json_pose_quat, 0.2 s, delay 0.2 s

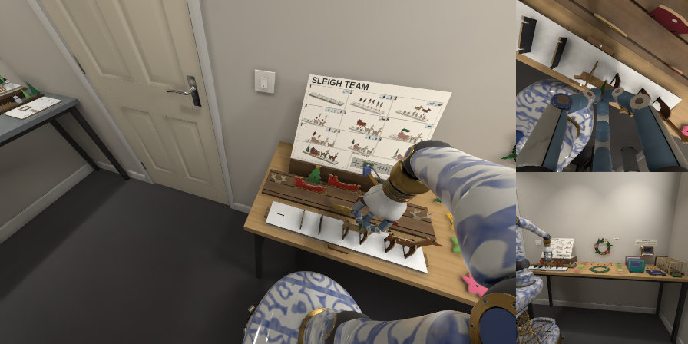R 349 -43 114, 3 5 -100, -5 -100 -5, 2, tips 0 -9 146, 7 5 145, -7 5 145. Base. Head 16 48. Camera 16 174 605, 65 19 -74, 28 -96 0
{"arm": {"position": [0.349, -0.043, 0.114], "rotation": [0.026, -0.999, 0.027, -0.013], "gripper": 0.002, "thumb": [0.000, -0.009, 0.146], "index": [0.007, 0.005, 0.145], "middle": [-0.007, 0.005, 0.145]}, "base": [0.000, 0.000, 0.000], "head": [0.288, 0.832]}

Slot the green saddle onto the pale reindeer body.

{"arm": {"position": [0.348, -0.043, 0.102], "rotation": [0.030, -0.999, 0.028, -0.012], "gripper": 0.000, "thumb": [0.000, -0.001, 0.142], "index": [-0.001, -0.001, 0.140], "middle": [0.000, 0.000, 0.141]}}
